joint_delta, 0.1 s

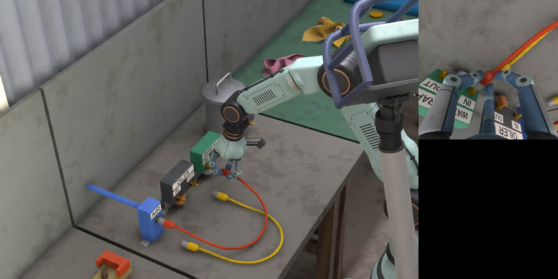R joints 0 15 101 -1 40 -98, 520 -2 78, 19 -1 -98, -14 99 -4, 19, tips 0 -16 146, 15 12 145, -14 10 145. Torso joints 86. Base. Camera -289 1318 1347, 44 -67 -60, -86 -51 -5

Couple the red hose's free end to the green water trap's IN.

R500510481500509500503t500530480i468478473m533479472 B500500500
